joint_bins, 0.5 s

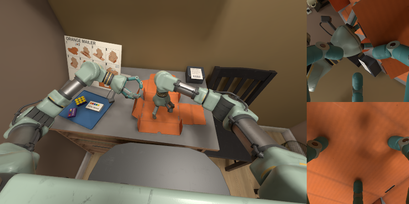R joints 63 10 -76 80 100 -113 13, 503 1 17, 0 1 -100, -1 100 1, 101, tips 0 -58 146, 51 29 147, -51 30 146. L joints 47 43 -45 94 131 -82 -35, 502 112 156, 0 -85 -53, 0 53 -85, 48, tips 0 32 134, 28 -16 133, -27 -16 133. Torso joints 407. Base. Head 5 52. Camera 97 8 615, 61 5 -79, 9 -100 0

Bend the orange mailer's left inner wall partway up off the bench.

128 128 128 128 128 128 128 183 128 128 128 127 129 128 129 127 129 135 123 120 134 115 129 143 87 128 128 128 128 128 128 128 128 128 128 128 128 128 128 128
